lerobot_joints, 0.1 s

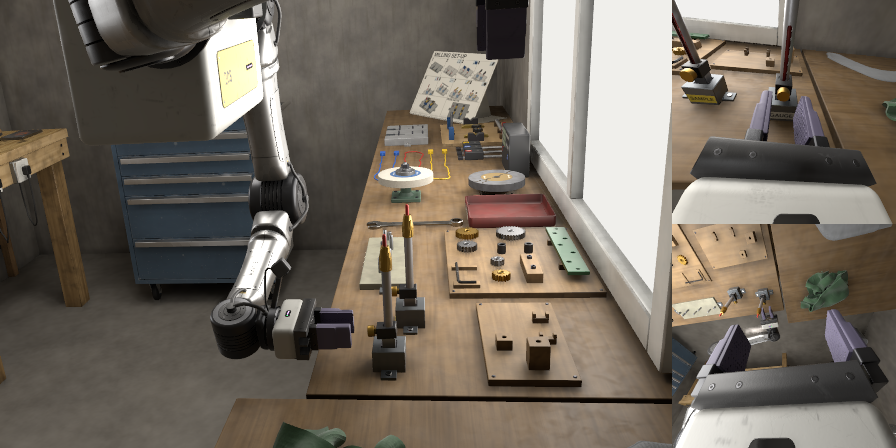R joints 101 41 -84 119 104 -98 80, 424 -146 488, 0 0 -100, 0 -100 0, 94. L joints 4 14 -95 89 -87 -93 -80, 212 -12 62, 100 -3 0, -3 -100 -9, 29. Torso joints 670. Camera 327 -931 555, -12 94 -33, 99 10 -7
{"right_j1.pos": 101.0, "right_j2.pos": 41.1, "right_j3.pos": -83.5, "right_j4.pos": 119.3, "right_j5.pos": 104.1, "right_j6.pos": -97.7, "right_j7.pos": 79.7, "right_grip.pos": 100, "left_j1.pos": 3.9, "left_j2.pos": 14.5, "left_j3.pos": -95.4, "left_j4.pos": 89.3, "left_j5.pos": -86.7, "left_j6.pos": -92.7, "left_j7.pos": -79.8, "left_grip.pos": 31, "t1.pos": 670.2}

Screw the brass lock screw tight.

{"right_j1.pos": 101.0, "right_j2.pos": 41.1, "right_j3.pos": -83.5, "right_j4.pos": 119.3, "right_j5.pos": 104.1, "right_j6.pos": -97.7, "right_j7.pos": 79.7, "right_grip.pos": 100, "left_j1.pos": 1.5, "left_j2.pos": 14.9, "left_j3.pos": -96.7, "left_j4.pos": 91.2, "left_j5.pos": -89.3, "left_j6.pos": -94.7, "left_j7.pos": -81.5, "left_grip.pos": 31, "t1.pos": 670.2}
